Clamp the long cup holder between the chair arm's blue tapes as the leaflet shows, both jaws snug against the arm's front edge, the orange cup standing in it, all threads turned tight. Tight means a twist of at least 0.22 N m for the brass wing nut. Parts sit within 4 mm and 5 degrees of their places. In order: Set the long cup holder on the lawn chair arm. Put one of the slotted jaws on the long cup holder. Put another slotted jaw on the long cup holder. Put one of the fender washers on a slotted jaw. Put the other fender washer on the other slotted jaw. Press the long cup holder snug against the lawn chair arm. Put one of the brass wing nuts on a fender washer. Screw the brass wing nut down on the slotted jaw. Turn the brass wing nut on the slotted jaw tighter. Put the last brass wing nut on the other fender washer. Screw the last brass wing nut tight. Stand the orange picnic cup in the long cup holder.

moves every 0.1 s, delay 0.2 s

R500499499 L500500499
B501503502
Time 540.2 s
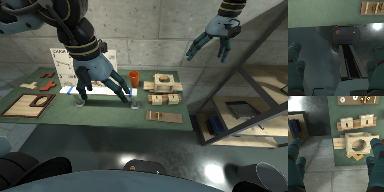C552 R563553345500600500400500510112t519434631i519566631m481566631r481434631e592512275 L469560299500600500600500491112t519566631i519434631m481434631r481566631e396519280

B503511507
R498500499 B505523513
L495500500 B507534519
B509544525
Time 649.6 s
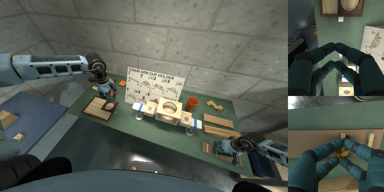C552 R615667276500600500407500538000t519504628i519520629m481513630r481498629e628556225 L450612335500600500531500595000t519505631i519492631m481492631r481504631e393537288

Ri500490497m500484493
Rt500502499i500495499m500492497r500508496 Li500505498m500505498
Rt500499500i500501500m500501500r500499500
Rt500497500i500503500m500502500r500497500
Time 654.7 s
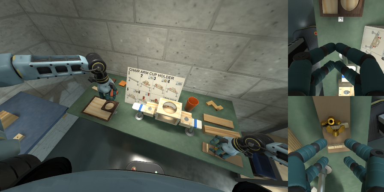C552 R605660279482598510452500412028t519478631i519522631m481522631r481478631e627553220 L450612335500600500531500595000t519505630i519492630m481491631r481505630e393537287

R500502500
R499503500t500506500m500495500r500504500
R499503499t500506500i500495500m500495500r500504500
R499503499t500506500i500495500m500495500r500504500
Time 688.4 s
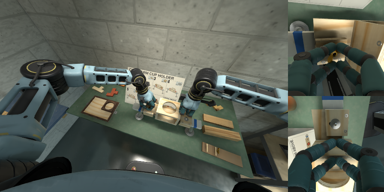C552 R553614314500600501469501405000t519494630i519507631m481506629r481493629e615556269 L508626329530595490589469467000t519507631i519493630m481494630r481508631e423552307

Ri500497498 L500486500480434507500
L499490499479431507500
L499495499479431507500m500501499e503488500
L499498499478431507500e503489500
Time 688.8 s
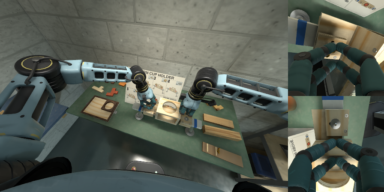C552 R553613314500600501470500405000t519494630i519507631m481506629r481493629e615554269 L508621329529595491595472514000t519507631i519493630m481493631r481508631e423548307

L500499500478432507500
L500500499479432507500
L500500499479431507500
L500500499479431507500e507488500
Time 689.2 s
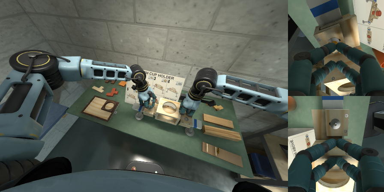C552 R553613314500600501470500405000t519494630i519507630m481506629r481493629e615555269 L508621329530595490551493586000t519507631i519493630m481493630r481507631e424545307

L499500500479431507500
L499500500478432507500
L499500499478432507500
L500504499479431507500
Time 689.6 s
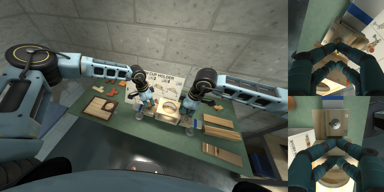C552 R553613314500600501469500405000t519494630i519507630m481506629r481493629e615555269 L508621329529595491469518593000t519507631i519493630m481493630r481507631e425540307

L500510499481439507500
L499513500493478502500
L499513500507524497500e501509502
L499508500517555494500e497514502
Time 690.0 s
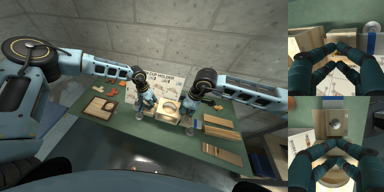C552 R553613314500600501470501405000t519494630i519507630m481506629r481493629e615555269 L508622329529595491411531533000t519507631i519493630m481493630r481507631e428537307

L500503499521566493500
L500501500522569493500t499501500
L500501500522569493500t499501499
L500501500522569493500t498501499
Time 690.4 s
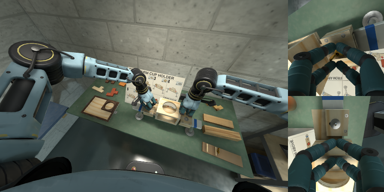C552 R553613314500600501469501405000t519494630i519507630m481506629r481493629e615554269 L508625329530595490436527572000t519506631i519493630m481493630r481507631e428540307

L500500500521569493500
L500500500521569493500
L500500499521569493500t500499500e497509500
L500500499522569492500t501499501
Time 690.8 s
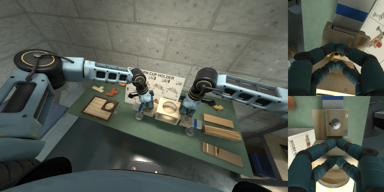C552 R553613314500600501469501405000t519494630i519507630m481506629r481493629e615554269 L508626329529595490516505599000t518507630i519493630m481493630r481507631e425545307

L500500499522569492500t502498501
L500500499521568493500t502498501m500501500
L500500499521568493500
L499500500521568493500t500499500e500506500
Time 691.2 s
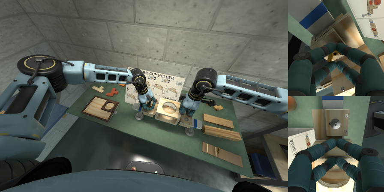C552 R553613314500600501470501405000t519494630i519507630m481506629r481493629e615555269 L508626329529595490584479550000t519507631i519493630m481494630r481507631e424549307

L499500500519561493500t499500499m500501501
L499497500507522497500t499501499m500500501
L500493500493477502500
L500488500483445506500m500499501
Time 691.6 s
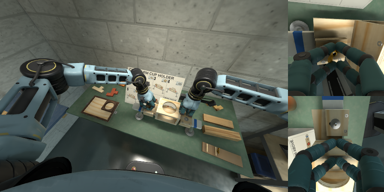C552 R553613314500600501469501405000t519494630i519507630m481506629r481493629e615555269 L508626329529595490589469467000t519506631i519492631m481494630r481508631e423551307

L500486499480434507500m500500499e502486500
L499489499479431507500m500500499e503485500
L499495499479431507500e504486500
Ri500496499 L500498499479431507500
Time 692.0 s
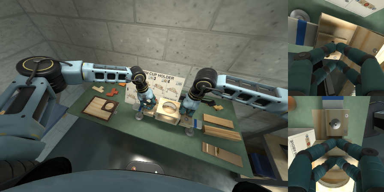C552 R553613314500600501470500405000t519494630i519507630m481506629r481493629e615555269 L508622329529595490595472514000t519507631i519493630m481493631r481508631e423549307

L500500499479432507500
L500500500479432507500
L499500500478431507500
L499500500478431507500
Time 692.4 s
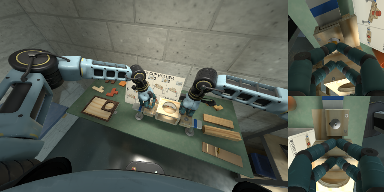C552 R553613314500600501470501405000t519494630i519507630m481506629r481493629e615555269 L508621329529595491551492586000t519507631i519493630m481493630r481507631e424544307

L500499499479431507500e506486499
L499500499479432507500
L500500499479431507500
L499505499478431507500
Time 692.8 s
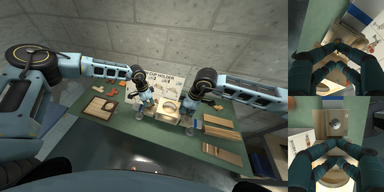C552 R553613314500600501470500405000t519494630i519507631m481506629r481493629e615554269 L508621329529595491469519593000t519507631i519493630m481493630r481507631e426540307

L500509500480435507500
L499509500486455504500
L500504500493478502500
hold
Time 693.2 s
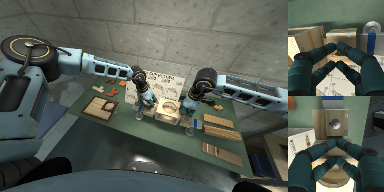C552 R553613314500600501469501405000t519494630i519507631m481506629r481493629e615555269 L508623329529595491410531532000t519507631i519493630m481493630r481507631e428536307

hold
L499500499
L499501499502504500500
L499504499508524498500
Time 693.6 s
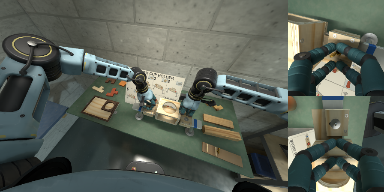C552 R553613314500600501470501405000t519494630i519507631m481506629r481493629e615555269 L508624329530595490406531512000t519507631i519493630m481493630r481507631e429536307

L500507499514546495500
L499507500519562493500
Ri500497498 L499504500521567493500e495515502
L499502500521568493500t499500500e496511501
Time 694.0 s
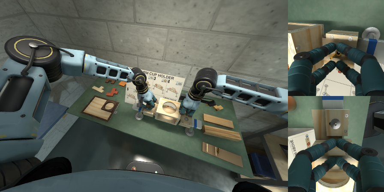C552 R553613314500600501470501405000t519494630i519507631m481506629r481493629e615555269 L508625329529595491412530538000t519507631i519493630m481493630r481507631e429538307

L500501500521568493500m500502500
L500500499521569493500t498499501
L500500499522569493500
L500500499522569493500m500501499
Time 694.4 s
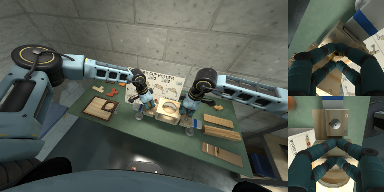C552 R553613314500600501469501405000t519494630i519507630m481506629r481493629e615555269 L507626329529595490474518595000t519507630i519493630m481493630r481507631e427542307

L501500499521569492500t500499499
L500500499521569493500
L500500499521569493500t501500498
L500500499522569493500t501500499e499506500
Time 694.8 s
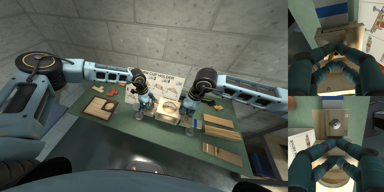C552 R553613314500600501469501405000t519494630i519507630m481506629r481493629e615555269 L507626329529595490555491583000t518506631i519492631m481493630r481508631e425547307

L500500500521568492500
L499501500521568492500t500500501m500500501
L499500500519561493500
L500496500507522498500
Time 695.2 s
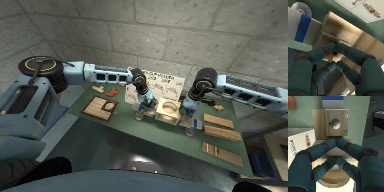C552 R553613314500600501469501405000t519494630i519507630m481506629r481493629e615555269 L508626329529595490596472509000t519506630i519493630m481494630r481508631e424550307

L500492500493477502500m500499501
Rm500499500 L500488500483445505500e501488500
L499487499480434507500e502485500
L500490499479431507500m500501499e504483500
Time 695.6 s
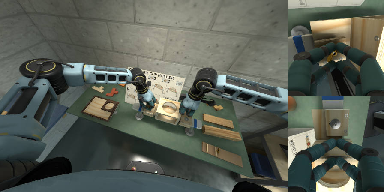C552 R553613314500600501469501405000t519494630i519507630m481506629r481493629e615555269 L508625329529595490591469472000t519507631i519493630m481493631r481508631e423551307

L500495499479431507500e504488500
L500498499479431507500e504490500
L499499499478431507500
L499499500478431507500
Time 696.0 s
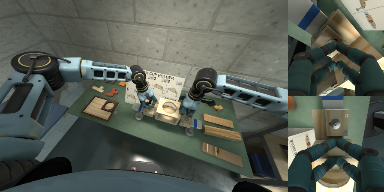C552 R553613314500600501469501405000t519494630i519507630m481506629r481493629e615555269 L508621329530595491581480555000t519507631i519493630m481493631r481508631e423545307

L499500499478432507500
L500500500479432507500e508487500
L500500499479432507500
L500499500479431507500
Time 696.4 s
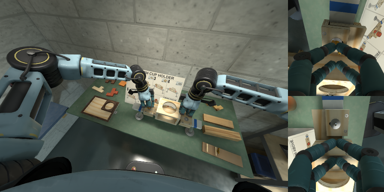C552 R553613314500600501470501405000t519494630i519507630m481506629r481493629e615554269 L507621329530595491511506599000t519507631i519493630m481493630r481508631e424542307

L499500499478431507500
L499505499478431507500
Ri500496499 L499510499481439506500
L500513500493479502500
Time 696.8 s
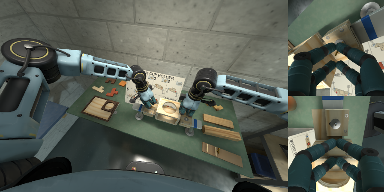C552 R553613314500600501470501405000t519494630i519507630m481506629r481493629e615555269 L508621329530595491433528569000t519507631i519493630m481493630r481508631e427537307

L500512500507524498500
L499508500517555495500
L499504499521566493500
L499502500522569493500t500501499
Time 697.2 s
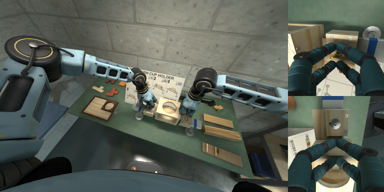C552 R553613314500600501470501405000t519494630i519507630m481506629r481493629e615555269 L508625329530595490413531538000t519507631i519493630m481493630r481508631e429537307

L500501500522569493500t499501499e496512501
L500501500521569493500t499502499
L500500499521569493500
L500500499521569492500t499501501
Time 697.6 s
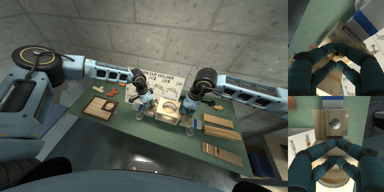C552 R553613314500600501469501405000t519494630i519507630m481506629r481493629e615555269 L507626329529595491474517595000t519507630i519492630m481493630r481508631e427543307

L500499499522569492500t500500502
L500500499522569493500t500498502
L500500499522569493500t501497502e498508500
L500500499521569493500t501496501
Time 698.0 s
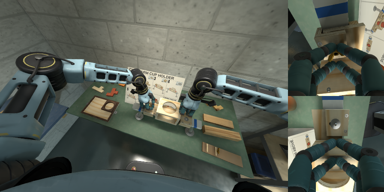C552 R553613314500600501469501405000t519494630i519507630m481506629r481493629e615555269 L508626329530595490555491583000t518508631i519493630m481493630r481508631e425547307

L500500499521568493500t500497499
L500500500521568493500t500500498m500501499
L499500500519561493500i500502499
Re499500502 L499496500507522497500m500501500e499499500
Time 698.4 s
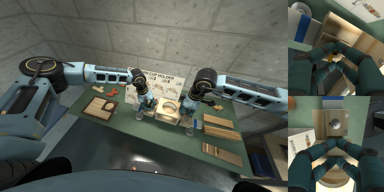C552 R553614314500600501469501405000t519494630i519507630m481506629r481493629e615555269 L508626329529595490596472509000t519505632i519492631m481493630r481508631e424550307

L500492500493477502500t500500499e501492500
L500487500483445506500e502486500
L500486499479434507500m500501500e503484500
L499490499479431507500e503487500
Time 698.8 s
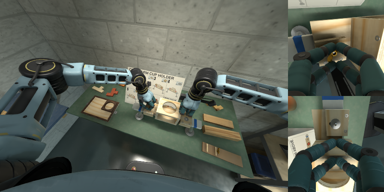C552 R553613314500600501469501405000t519494630i519507630m481506629r481493629e615554269 L508625329529595491591469472000t519507631i519492630m481493630r481508631e423550307

L500495499479431507500e503490500
L499499499479431507500e504490500
L500500499479431507500
L499500500479431507500
